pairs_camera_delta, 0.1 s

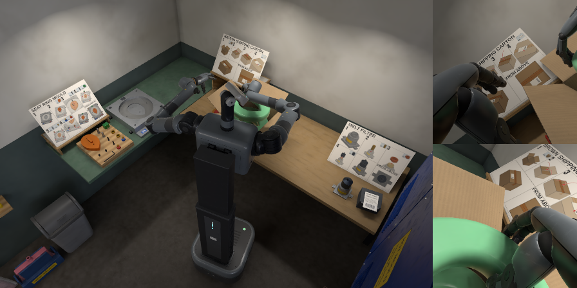R 205 -342 2179, -1 53 85, -21 -83 52, 58, tips 17 10 124, 27 85 125, 6 85 124, -16 80 121. L -51 -409 2146, 38 27 88, -58 82 -1, 96, tips 17 13 122, 29 -106 123, 6 -107 125, -18 -107 121. Base. Camera 1694, -2 -66 -75

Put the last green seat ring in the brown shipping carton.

R: position x=+1 y=+22 z=+24 rotation rx=-0.2 ry=+0.1 rz=-0.1 grip=-15 thumb thumb_x=+3 thumb_y=+31 thumb_z=-6 index index_x=-1 index_y=-18 index_z=-2 middle middle_x=+0 middle_y=-10 middle_z=-1 ring ring_x=+0 ring_y=-2 ring_z=-1 | L: position x=+0 y=+0 z=+0 thumb thumb_x=+0 thumb_y=+0 thumb_z=+0 middle middle_x=+0 middle_y=+0 middle_z=+0 ring ring_x=+0 ring_y=+0 ring_z=+0 | base forward=+0 left=+0 turn_left=+0.0
